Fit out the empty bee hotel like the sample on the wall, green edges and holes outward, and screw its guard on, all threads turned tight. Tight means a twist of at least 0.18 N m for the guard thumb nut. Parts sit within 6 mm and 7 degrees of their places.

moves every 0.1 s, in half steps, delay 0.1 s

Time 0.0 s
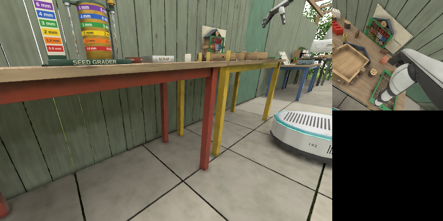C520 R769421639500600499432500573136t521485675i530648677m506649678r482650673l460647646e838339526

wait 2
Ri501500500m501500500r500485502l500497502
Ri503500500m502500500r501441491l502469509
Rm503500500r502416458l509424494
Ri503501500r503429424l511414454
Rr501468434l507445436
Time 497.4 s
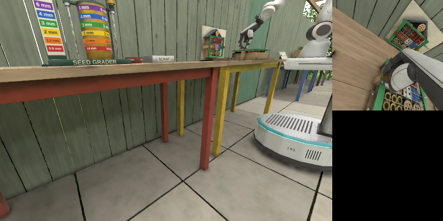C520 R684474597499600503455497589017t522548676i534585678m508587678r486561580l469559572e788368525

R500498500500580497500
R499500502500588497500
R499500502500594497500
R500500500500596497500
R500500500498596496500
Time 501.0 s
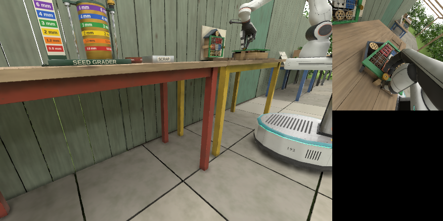C520 R684474598504600501566497575033t521539677i534594678m509594678r486557594l469556584e751373539

R505496496500402503500
R504496498500402503500
R506496499502406504500
R506496499501414506500
R506496499501432506500
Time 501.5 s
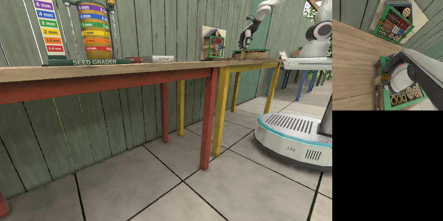C520 R684474597500600503480498598033t521539677i534594678m509594678r486557594l469556584e780368529

R504496501500450503500
R503498500500460503500
R502498501500462503500
R503498502500464503500
R503498502499466502500
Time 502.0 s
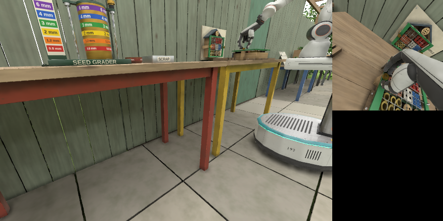C520 R684474597498600502439497579033t521539677i534594678m509594678r486557594l469556584e790368523

R503498502499470502500
R502496501500472503500
R502498501500474503500
R503498502499472502500
R503500502499472502500
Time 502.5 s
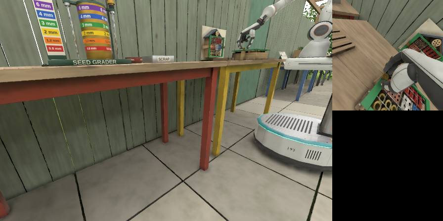C520 R684473597496600501419496559033t521539677i534594678m509594678r486557594l469556584e790369521

R502498501499472502500
R502500501500470500500
R502500501500468500500
R502500501500462500500
R500498503499456502500
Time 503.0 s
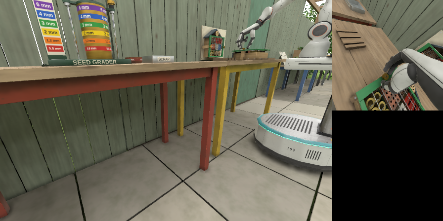C520 R684473597495600500406495534033t521539677i534594678m509594678r486557594l469556584e786368523

R500498503499454502500
R502500501498452499500
R502500501498440499500
R502500504498426499500
R502502504498414499500
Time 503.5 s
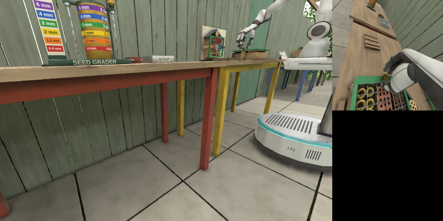C520 R684473598495600499401495484033t521539677i534594678m509594678r486557594l469556584e778368532

R500504503498402499500
R500504503498400499500
R502504501500408497500
R502504501500426497500
R502504501498462496500
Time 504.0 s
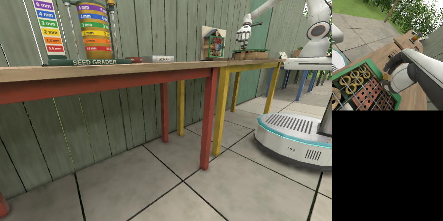C520 R684473598495600496448494414033t521539677i534594678m509594678r486557594l469556584e761374554

hold
hold
R503498500
Rt500505500i500497501m500495500
R503498500t500506500m500494500
Ri500496500m500494500
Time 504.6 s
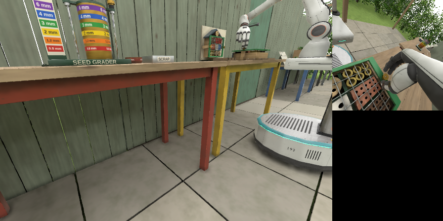C520 R684473598497600495457494410032t521540677i534593678m509593678r486557594l469556584e756376558

R503498500500498500500t500505500i500493500m500494500
R503498500t500500499m500494500
R503498500500500500500t500499500i500494500m500499500
Ri500493500m500500499
Rt500503499i500498499m500496498
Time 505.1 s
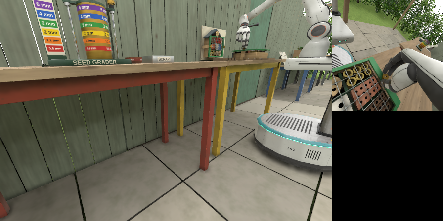C520 R684473598497600495458494410021t521543677i534585679m509586679r486557594l469556584e756376559

Rt501510498i499495498m500492498r499500497l501500498
Rt502516496i498493497m499490497r500500496l501501496
R503498500500512500500t502519495i498490497m499489496r500500496
R503498500500544500500t501516495i498491497r500500496l501501496
R504498498502574501500t501512496i498493497m500491496r500500496l501501497
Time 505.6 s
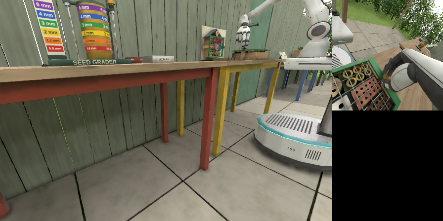C520 R684473598498600495454494411017t521546676i534583678m509585679r486557590l470557581e757376558

R504498498502592501500t501514496m500490496r500500496l500501497
R504498498502594501500t502516495i498492497m500489495r500501496l500500497
R504498498504592501500t502517495r500501496l500501497
R504498498504586501500r500501496l500501497
R504498498503574502500r499501496l500501497
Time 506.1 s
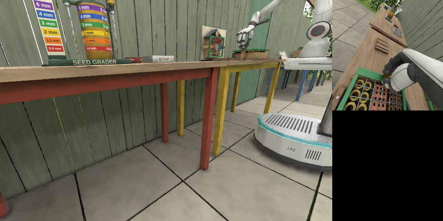C520 R684474598497600497405496470017t521546676i534583678m509585679r486558584l470558576e772369539

R504498498503560502500
R504498498504552501500m499488495r499502498l500501498
R504498498503548500500
R504498498503540500500
R504498498503534500500r500502499
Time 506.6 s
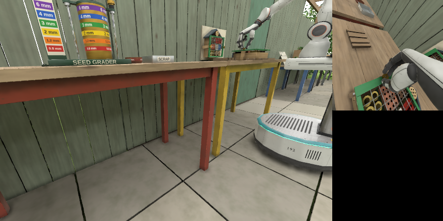C520 R684474598497600500403497523016t521547676i534583678m509586679r486559580l469560573e784368525

R504498498503532500500
R504500498503530500500
R503498500503530500500
R501498498501530498500
R501498498501528498500
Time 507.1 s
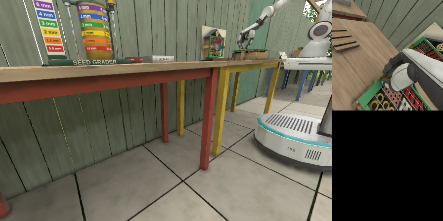C520 R684474598497600502417497555016t521547676i534584678m509586679r486561579l469560572e789368522

R504498498501528498500
R504500498500530500500
R503500500500534500500
R504498498501536498500
R501498498502536497500
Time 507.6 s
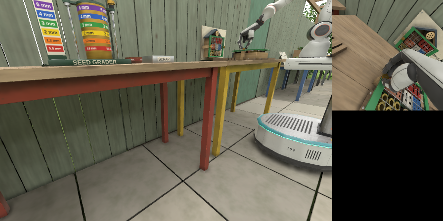C520 R684474598498600502436497576016t521547676i534583678m509586679r486561579l469560572e790368523

R501500498501538498500
R501498498501552498500
R501498498501570498500
R500500500501582498500t501515496m500487494
R500498500500590497500
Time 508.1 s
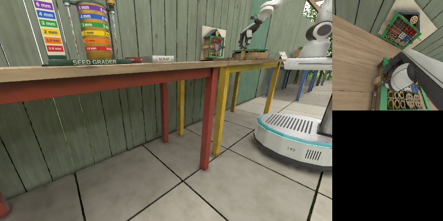C520 R684474597500600503477497597016t521547676i534583678m509586679r486561579l469560572e784368528

R500498500501592496500
R501500498501588496500
R501502498500572497500t505515495i499494498
R501506498497538498500t505509497i500498499m499491496
Rt504504499m499494498r500499502l501499502
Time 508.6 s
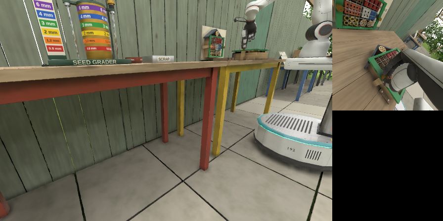C520 R684473598503600503553496585009t518550675i533578676m510584678r486561579l469560572e760370536

Rt504503500r500499503
R502508497500500497500
Rt503504499i499499500m499493497l501499501
Rt503505499i499498500m499492497
Rt503504499i499499500m499493497
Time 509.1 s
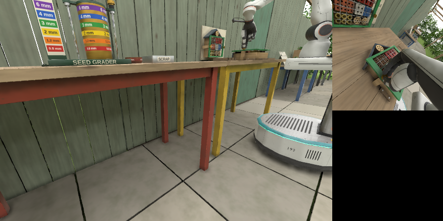C520 R684473598504600502557496582006t519554674i533579676m509585678r486560582l469559574e758371537

Rt503498500i500504500m500498498r500499503l501499502
Rt502489502i501511501m500506499r500498506l502496505
Rt502485503i501513502m500509500l501498508
Rt502483504i501514502m500509501l500499506
Rt501487503i500507501r500500503l500500504
Rt500497500i500502500m500501500r500500503l500500502
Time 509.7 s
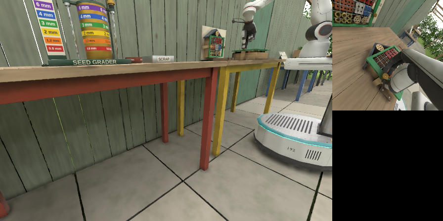C520 R684474597505600502557496582029t521541676i534592678m509593678r486558588l470555582e757371537

Rt500501500r500500503l500500502
Rr500500503
hold
Rr500499502
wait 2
R504498501499494502500
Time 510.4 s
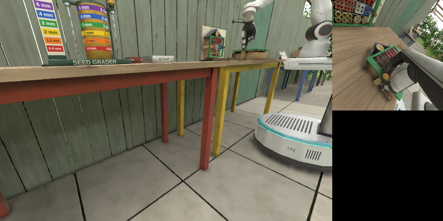C520 R684474597505600502557496582034t522539677i534594678m509594678r486557594l469555585e757371537

R504498501500488503500
R503498500500484503500
R503498500499484502500
R502498501499484502500
R503498502500484503500
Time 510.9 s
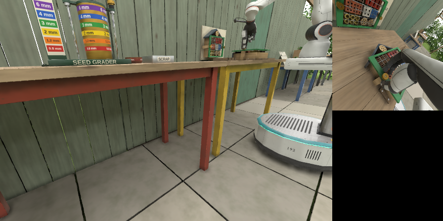C520 R684474597503600502548497588034t522539677i534594678m509594678r486557594l470555585e761370535

R504498501502484501500
R504498501502484501500
R503502500499486502500
R503504500499488502500
hold
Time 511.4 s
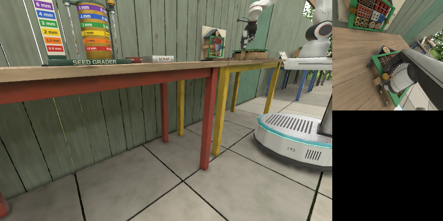C520 R684474597501600502533498594034t522539677i534594678m509594678r486557594l470555585e766369534

hold
hold
Rt500506500i500495500m500495500
R502500501
R502500501500498500500t500506500i500495500m500495500
Rt499506500i500495500m500495500
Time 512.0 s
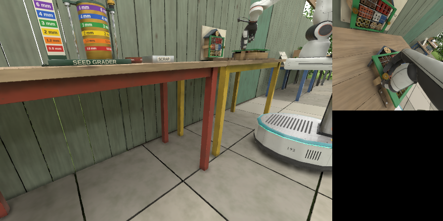C520 R684475598501600502531498595024t522544677i534590678m509589678r486557594l470555585e767369533

R502498501t499506499i500495500m500495500
Rt500500499i500495500m500495500
Rt500504499i500499500m500499500
Rt501513497i499496499m500496498r500501498l501501498
Rt502523494i498493497m500492496r500500496l501501496
Rt503527491i498489496m499489495r500500496
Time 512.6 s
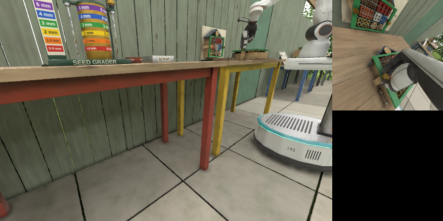C520 R684475598501600502531498595019t521545677i534585678m509586678r486557594l470555584e767369533

R502498501500518500500r500500496l501501496
R500498503499550502500t503526491i498489496m499488495r500500496l501501496
R502498504500576500500r500500496
R502498504500588500500r499501496l500501497
R502498504500592500500t506526492r499501496l500501497
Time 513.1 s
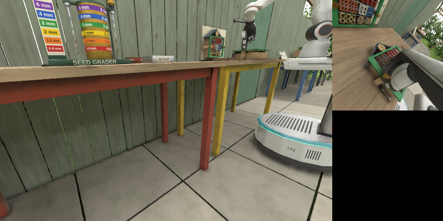C520 R684475598501600502559498581016t519548677i534584678m508585678r486557587l470557578e758371537

R504498505498596499500
R505498503498592499500t510526492m500487494r500501496l500501497
R504500501497586500500
R504500501497562500500
R503498500498530499500t514526492m499486494r500502499l500501499
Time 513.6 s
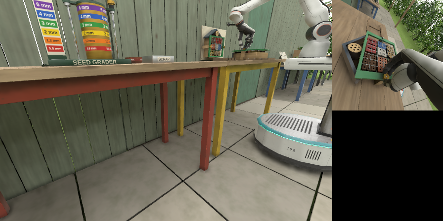C520 R684474598503600500599497510015t514548676i534582677m509587678r486558581l469559574e739380548

hold
Rt517526492r499502499l500500499
hold
Rt509513497i499496499m500493497
Rt499500500i500499500m500501500r501499500
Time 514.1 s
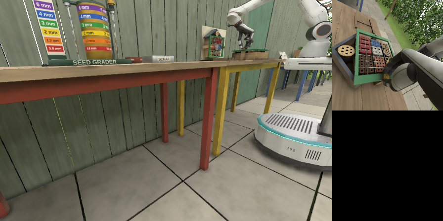C520 R683474598503600499600497498015t514548676i534583677m508586678r486560580l469560572e737382551

Rt499499500i500501500l500500501
Rt500499500i500502500m500502500
Rt501498500i500502500m500502500
Rt501498500i500503500m500503500
Rt505491500i500509500m500507500r500499505l501498503
Rt506493500i499510500m500504500l501499505
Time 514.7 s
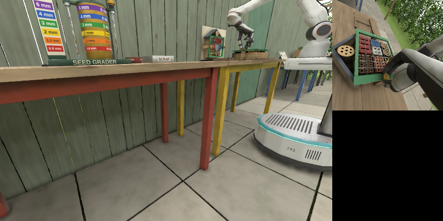C520 R684474598503600499600497497021t512545676i535586677m508590678r487559580l468559573e737382551

Rt506496500i499506500r499499504l501497507
Rt504500500i499501500r499499508l500500505
Rl500500502
Rt502500500r500499506l501500502
Rr500500503l501500502
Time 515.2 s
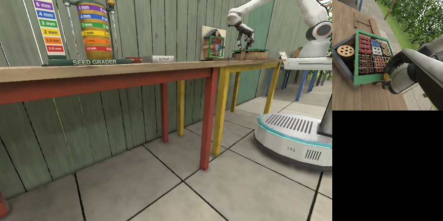C520 R683474598503600499600497497033t520539676i533594677m508594678r486557590l469557580e737382551

Rt501500500r500500502
Rm501500499l500499502
R503498500500484500500r500500501
R504496498500454500500i500500501
R503494495502428501500l501499501
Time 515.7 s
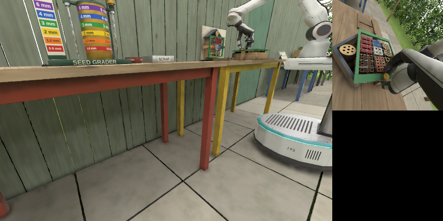C520 R684475598503600499600497506033t521539677i533594677m509593677r486557594l469556583e737381550

R503494495502412501500
R504496498502406501500
R504498498502404501500
R504498498502408501500
R502498497502418501500
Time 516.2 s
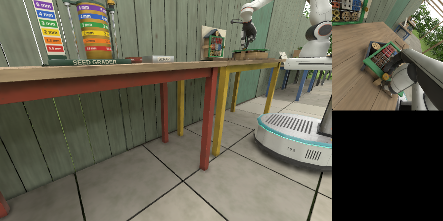C520 R684475598502600501562498579033t521539677i533594678m509594677r486557594l470555584e754372538

R504498498502442501500
R504498498502472501500
hold
hold
hold
hold
